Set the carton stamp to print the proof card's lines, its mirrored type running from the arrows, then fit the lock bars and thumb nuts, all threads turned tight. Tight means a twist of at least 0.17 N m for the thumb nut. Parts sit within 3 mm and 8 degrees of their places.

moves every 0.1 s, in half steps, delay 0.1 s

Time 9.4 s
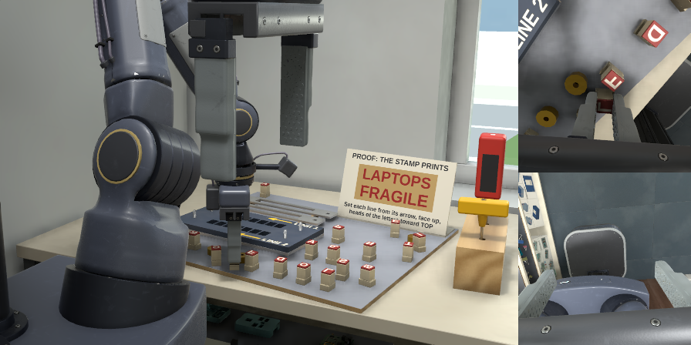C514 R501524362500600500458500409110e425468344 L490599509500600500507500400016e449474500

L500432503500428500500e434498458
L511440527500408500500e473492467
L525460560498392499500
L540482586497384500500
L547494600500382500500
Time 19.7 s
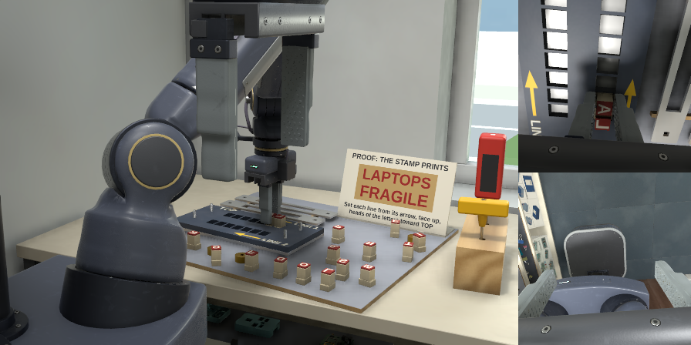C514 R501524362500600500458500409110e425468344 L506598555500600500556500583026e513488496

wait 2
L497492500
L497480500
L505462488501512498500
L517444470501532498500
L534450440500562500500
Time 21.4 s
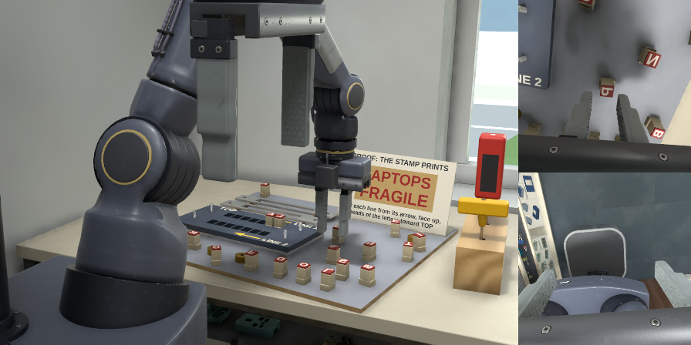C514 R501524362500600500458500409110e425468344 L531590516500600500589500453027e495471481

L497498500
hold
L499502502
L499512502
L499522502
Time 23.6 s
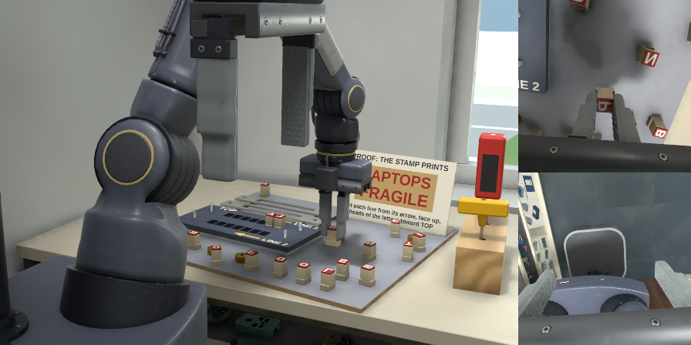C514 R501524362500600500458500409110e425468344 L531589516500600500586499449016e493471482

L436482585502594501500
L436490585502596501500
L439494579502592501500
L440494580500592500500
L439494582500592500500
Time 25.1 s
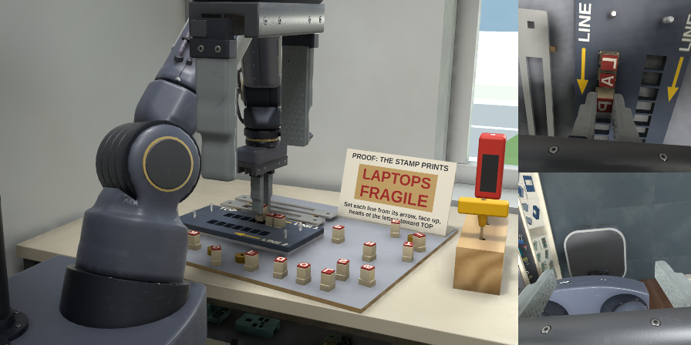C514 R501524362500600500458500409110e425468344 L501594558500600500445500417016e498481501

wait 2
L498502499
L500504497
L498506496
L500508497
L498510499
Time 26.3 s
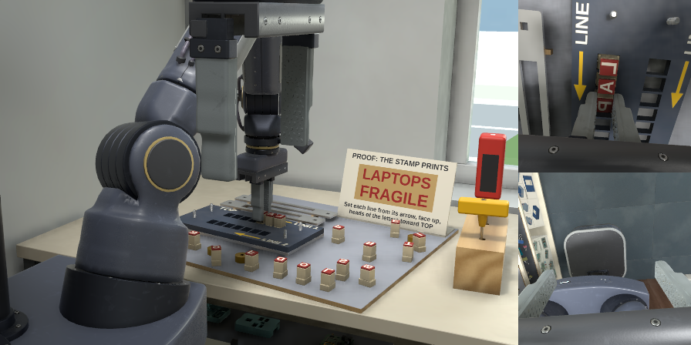C514 R501524362500600500458500409110e425468344 L501597558500600500445500417016e500483503

L498500499500500500511
hold
hold
hold
L498496499
L498486499
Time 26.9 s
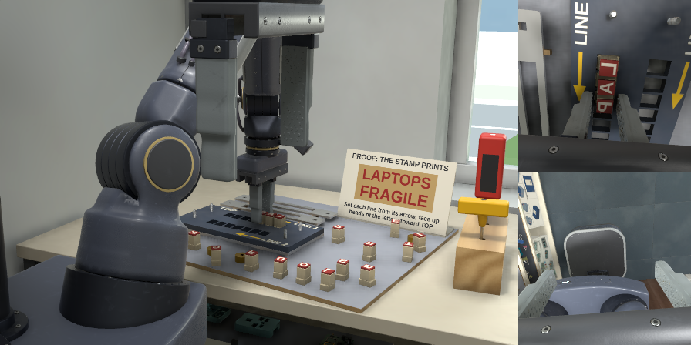C514 R501524362500600500458500409110e425468344 L502598558500600500445500417027e500483503

L501472498
L519458487
L544452472500496500500e490472463
L577462452498492499500e496476458
L597480440500492500500e505486463
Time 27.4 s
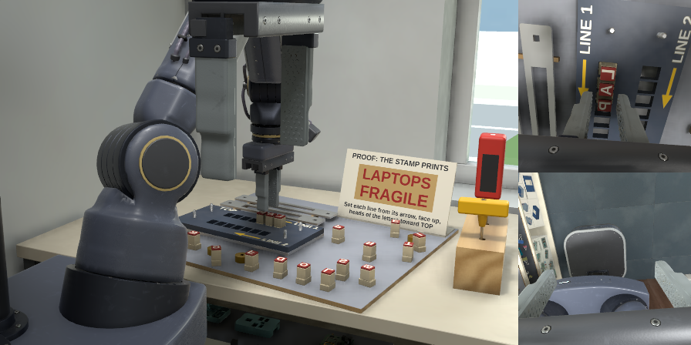C514 R501524362500600500458500409110e425468344 L506590555500600500445500416027e497479498

L611492434500492500500e515494466
L611496434500490500500e526500469
L611500434498490499500e536506473
L609504435498490499500e543512471
L611506434500490500500
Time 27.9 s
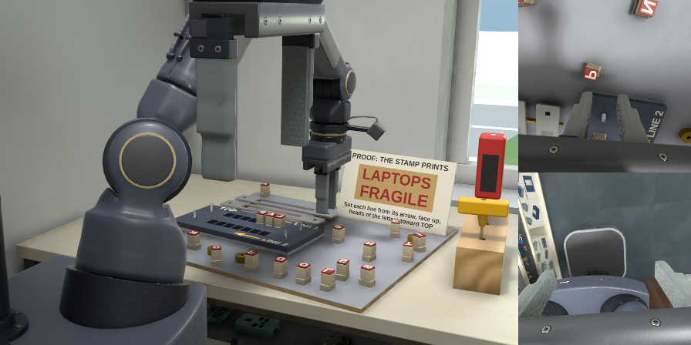C514 R501524362500600500458500409110e425468344 L534588539500600500453500412027e502478489

L608508434501490498500
L597508440500492497500
L581506450498494499500
L556502464500496500500
L534500479
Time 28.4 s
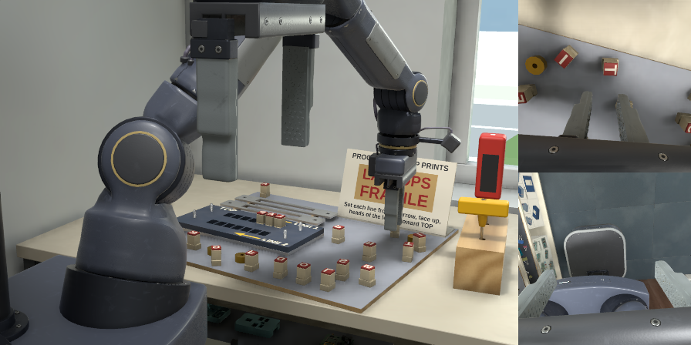C514 R501524362500600500458500409110e425468344 L560590523500600500460500409027e515483481

L515500489
hold
L497498500498498499500
hold
hold
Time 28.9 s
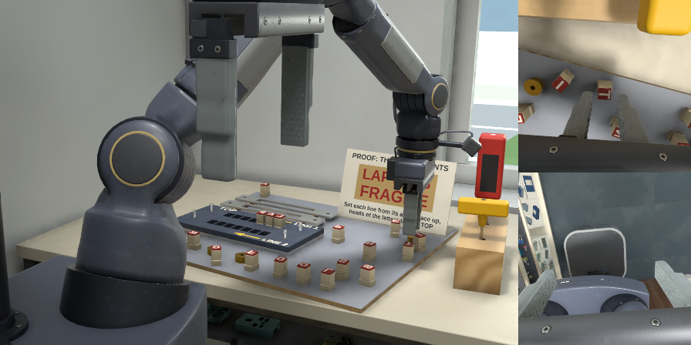C514 R501524362500600500458500409110e425468344 L565590520500600500461500408027e517485480

L498506499
L497516497501498498500
L497528497500496500500
L497534497500496500500
L497532500500496500500
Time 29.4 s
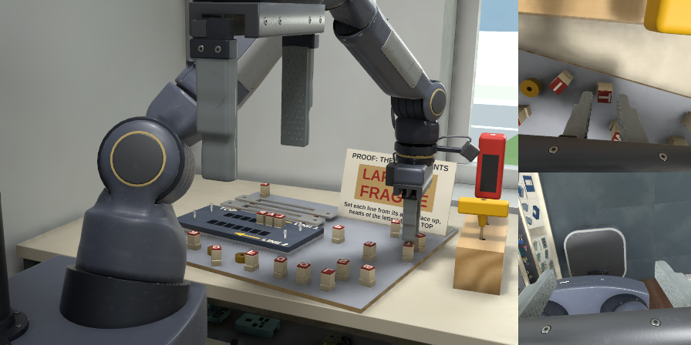C514 R501524362500600500458500409110e425468344 L565594520500600500462500407027e518486480

L497524500500498500480
L497512500
L498504499
L498500499501500498500
hold
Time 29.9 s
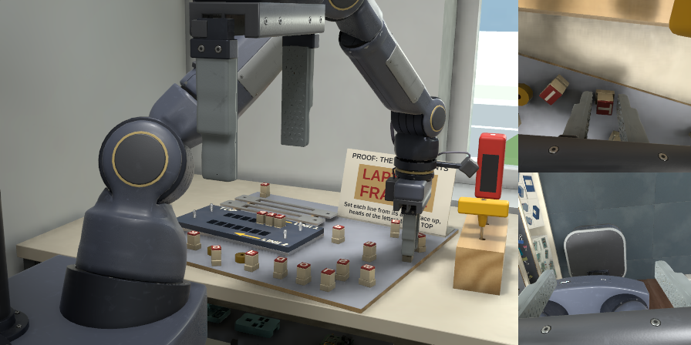C514 R501524362500600500458500409110e425468344 L565599520500600500464500407027e521489481

hold
hold
hold
L497486500
L497470500
L497444500500498500500e479476488
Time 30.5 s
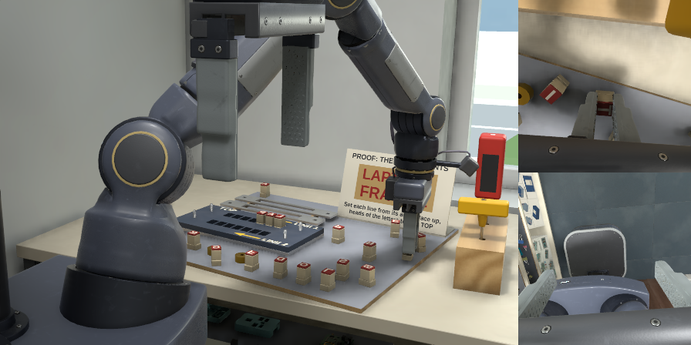C514 R501524362500600500458500409110e425468344 L565598520500600500464500407016e521488481

L490428502500490500500e470470486
L462436520500458500500
L430458540500422500500
L411480550500398500500
L405490554499390502500
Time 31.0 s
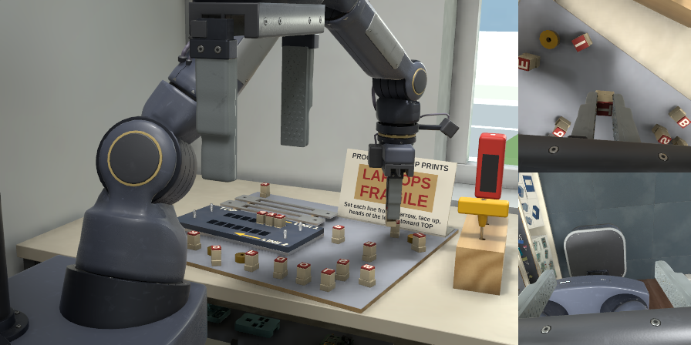C514 R501524362500600500458500409110e425468344 L555585526501600500502500400016e513481479

L404494555499386502500e490494502
L404496555500388500500e497498503
L404496555500386500500e502502504
L404494555500388500500e507508511
L401494556500386500500
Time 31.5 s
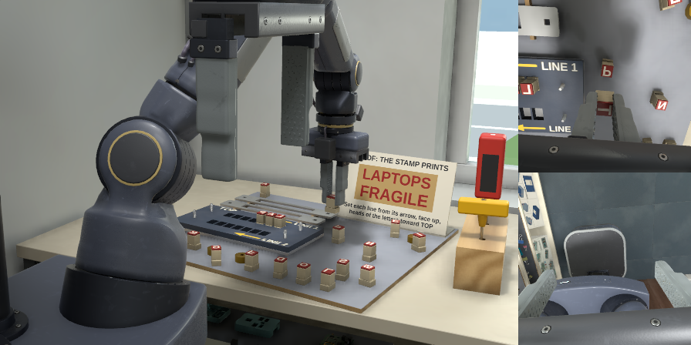C514 R501524362500600500458500409110e425468344 L531584541500600500586499450016e509479480

L401496556502386501500
L403496557502386501500
L403496557500386500500
L404498555500386500500e528540544
L414506550500392500500e530546548
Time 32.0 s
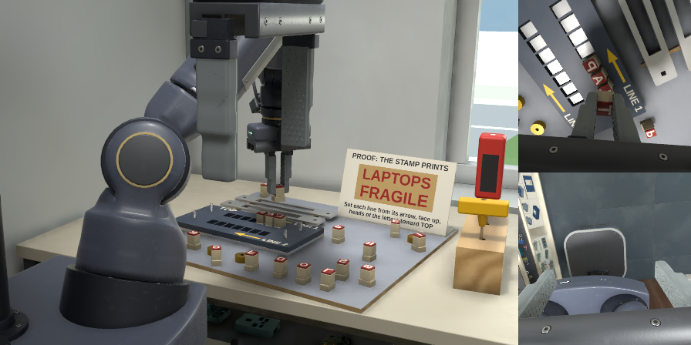C514 R501524362500600500458500409110e425468344 L506583555500600500587500549016e513484487

L447530529500426500500e528546542
L477552512500462500500
L494554500502486501500
L498536499
L497516497
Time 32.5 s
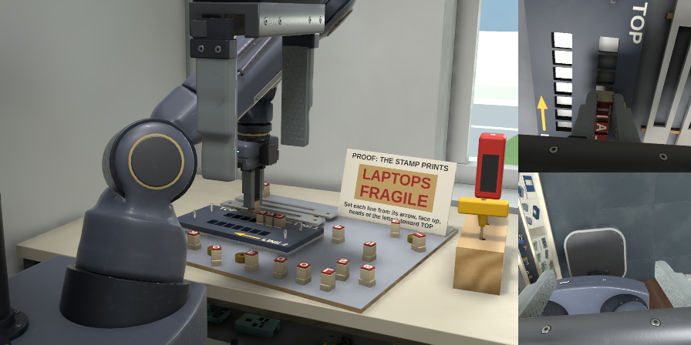C514 R501524362500600500458500409110e425468344 L497593561499600500556500583016e520495497

L497504497
hold
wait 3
L498500499
L500504500
L500506500
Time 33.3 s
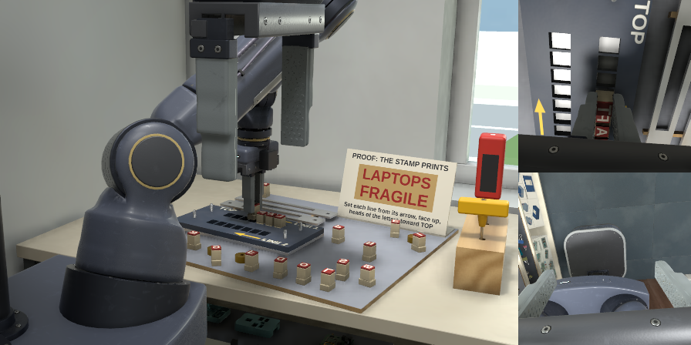C514 R501524362500600500458500409110e425468344 L497594561500600500556500583016e520496497

L497508500
L496508499
L497510497498498499500
L498510499
L498508499
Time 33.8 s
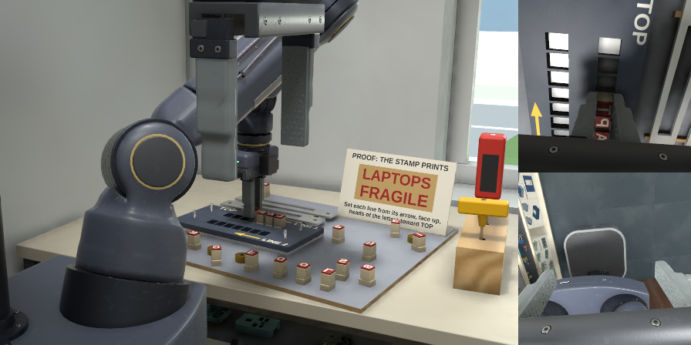C514 R501524362500600500458500409110e425468344 L497597561500600499555501583016e521497498

hold
L498500499
hold
hold
L498500499501500498511
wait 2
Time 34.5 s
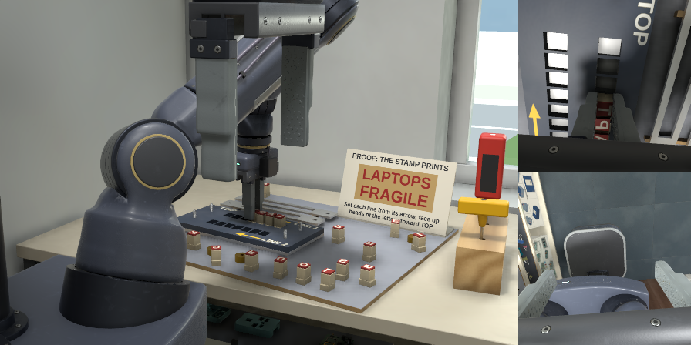C514 R501524362500600500458500409110e425468344 L497598561500600500555500583016e521498499

hold
hold
hold
L497492500
L497480500
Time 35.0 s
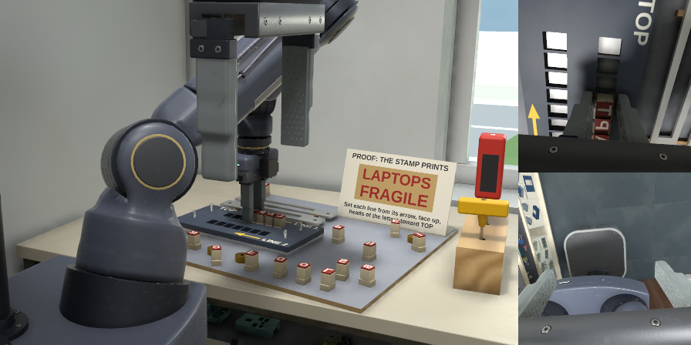C514 R501524362500600500458500409110e425468344 L497598561500600500555500583027e521498499

L501462490
L506446471
L515442442e490452431
L525454411e493452408
L533472389
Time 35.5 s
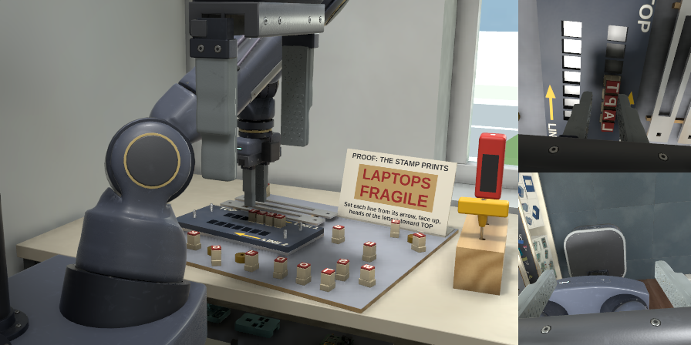C514 R501524362500600500458500409110e425468344 L499588555501600500555499583027e518490491

L535492381499500502500
L535504381
L535512381
L535514381e503506385
L535516381
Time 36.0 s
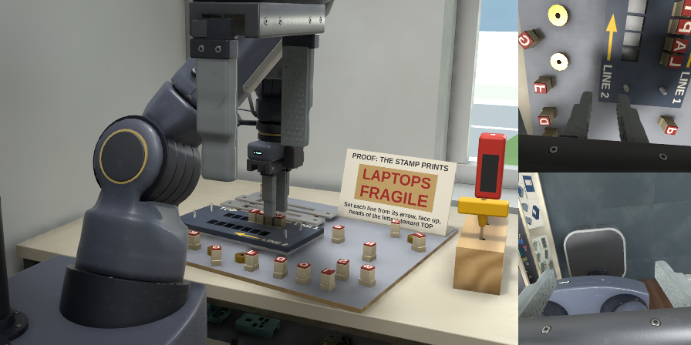C514 R501524362500600500458500409110e425468344 L508586525500600500555500583027e517482462

L534516388
L528514404
L520510426
L513506451
L506502474
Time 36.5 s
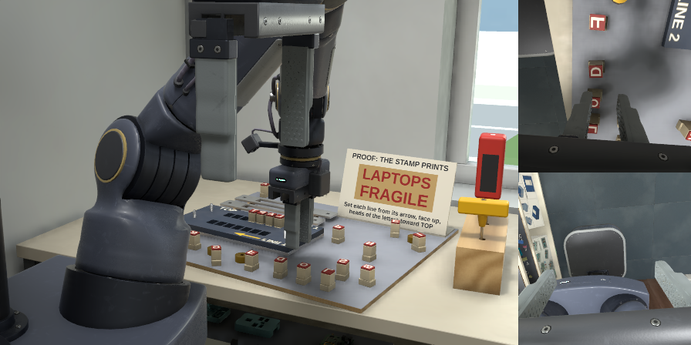C514 R501524362500600500458500409110e425468344 L517590499500600500555500583027e514486435

L501500490
hold
hold
L499500502
L499504502
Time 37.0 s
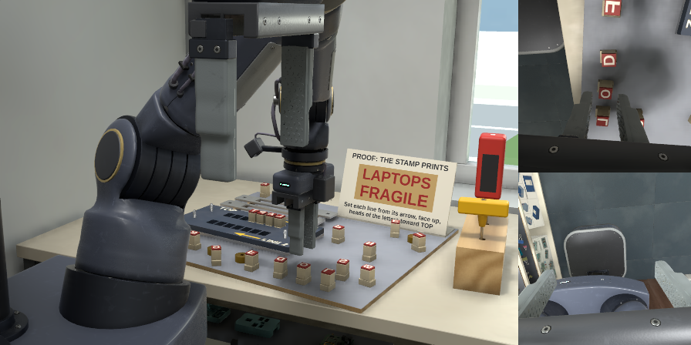C514 R501524362500600500458500409110e425468344 L517590495500600500555500583027e513486432

L500512500
L500522500
L499534502500498500500
L499534502
L499528502
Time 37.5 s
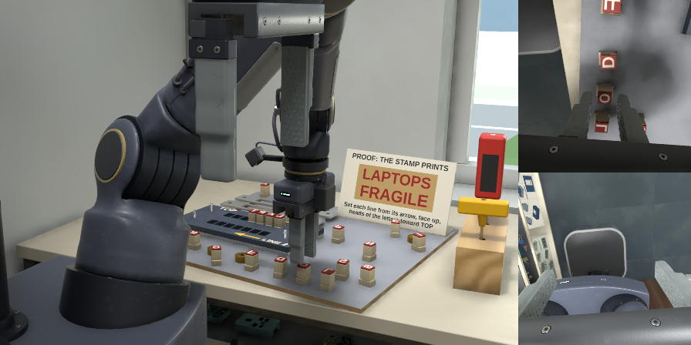C514 R501524362500600500458500409110e425468344 L518595495500600500555500584027e516487435

L497518500501500498480
L497510500
hold
hold
hold
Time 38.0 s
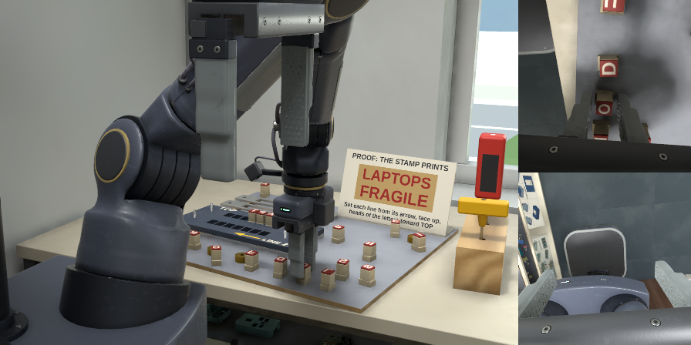C514 R501524362500600500458500409110e425468344 L518599496500600500555500584027e518488438

hold
hold
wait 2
L500488500
L497472500
L496446502e476492467
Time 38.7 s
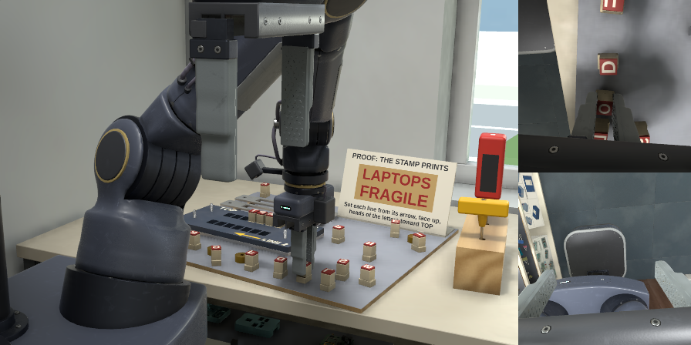C514 R501524362500600500458500409110e425468344 L518598496500600500554499584016e518488437

L495430509e471490466
L484438541
L469458581
L458478609499500502500
L455490619
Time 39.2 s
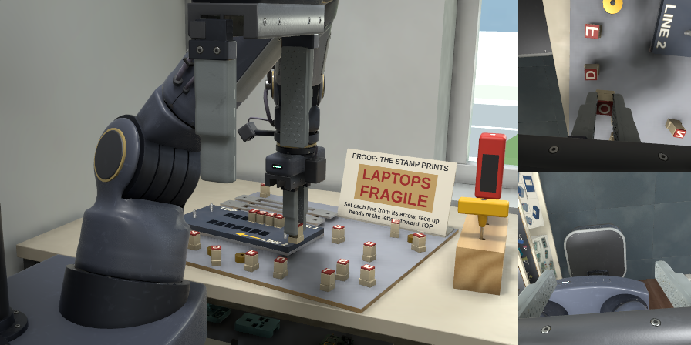C514 R501524362500600500458500409110e425467344 L514585506500600500555500584016e514484438

L455494619
L458494616
L455494619
L455494616501502498500
L456494615e494520604
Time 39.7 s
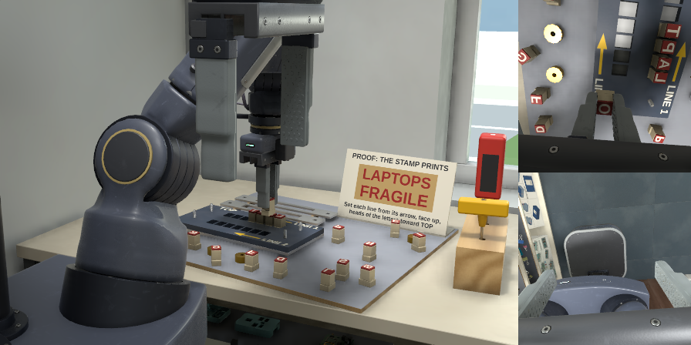C514 R501524362500600500458500409110e425467344 L503583537500600499555501584016e515481471

L457496613
L461502603
L466510584
L479530547
L491550516
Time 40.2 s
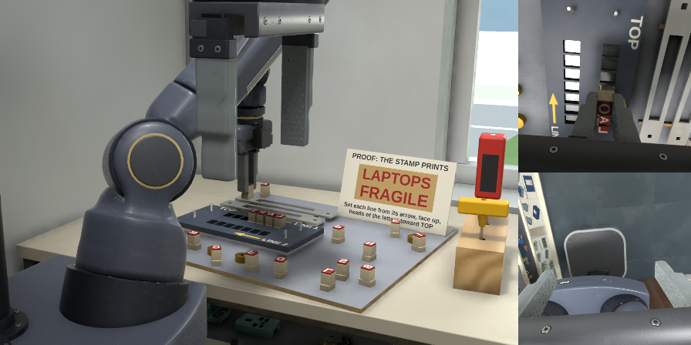C514 R501524362500600500458500409110e425467344 L494585563500600500555500583016e514489496

L497548500
L497534497
L497516497
L498504496500500500500
hold
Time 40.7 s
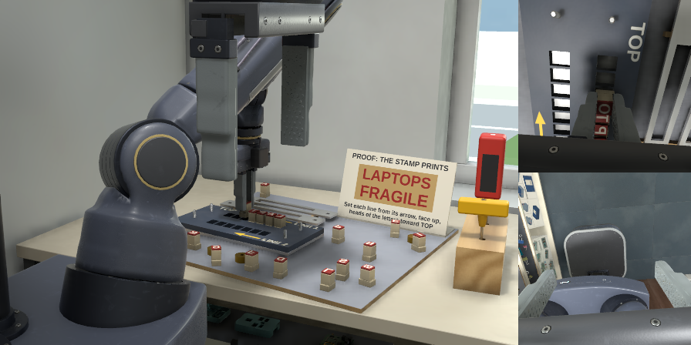C514 R501524362500600500458500409110e425467344 L493594564500600500555500583016e516494501

L498498499
hold
hold
hold
L500498500
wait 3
L497500497
L497502497
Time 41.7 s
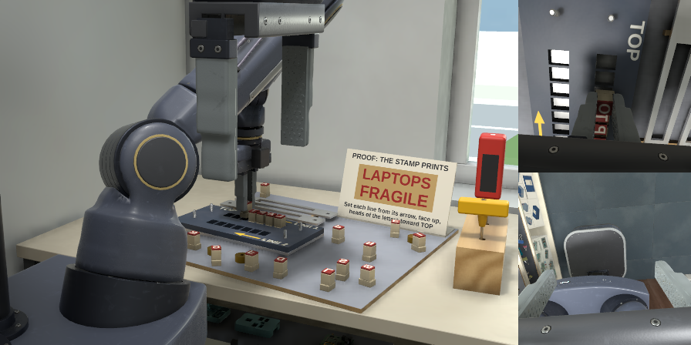C514 R501524362500600500458500409110e425467344 L494594564500600500556500583016e516494501

L497504497
L498506499
L497508500
L497510500
L498512499
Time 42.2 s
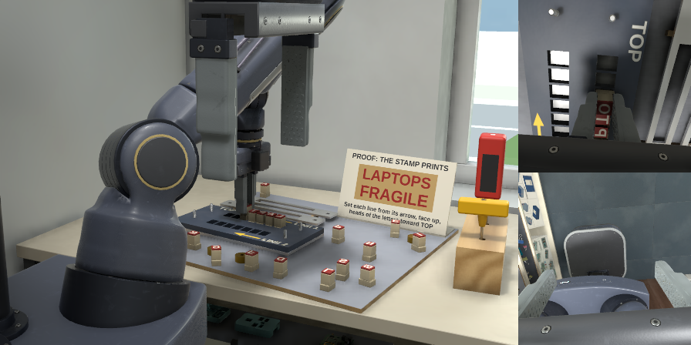C514 R501524362500600500458500409110e425467344 L493595564500600500555500583016e517495502

L498508499
L498506499
hold
hold
L498498499
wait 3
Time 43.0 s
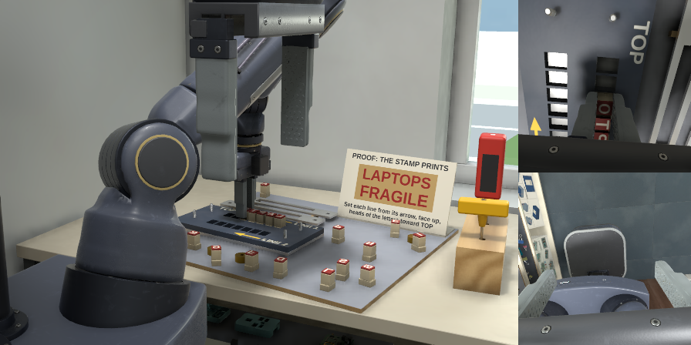C514 R501524362500600500458500409110e425468344 L493597564500600500555500583016e517496503

L498498499500500500511
hold
hold
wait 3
L497494500
L498482499
